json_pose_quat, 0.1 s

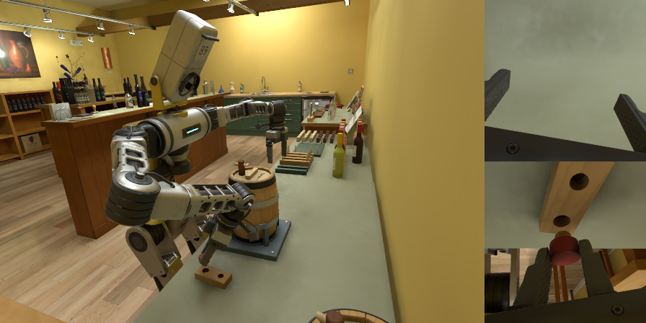R 261 -235 69, -49 -20 -85, 38 -93 0, 30. L 330 311 202, 0 0 -100, 26 97 0, 110. Base. Camera 618 -791 554, -36 88 -31, 93 37 -5
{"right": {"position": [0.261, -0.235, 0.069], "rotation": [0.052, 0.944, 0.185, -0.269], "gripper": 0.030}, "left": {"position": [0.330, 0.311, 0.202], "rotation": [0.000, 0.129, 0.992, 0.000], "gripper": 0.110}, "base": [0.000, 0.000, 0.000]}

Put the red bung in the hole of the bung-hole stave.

{"right": {"position": [0.260, -0.235, 0.086], "rotation": [0.053, 0.943, 0.185, -0.271], "gripper": 0.020}}
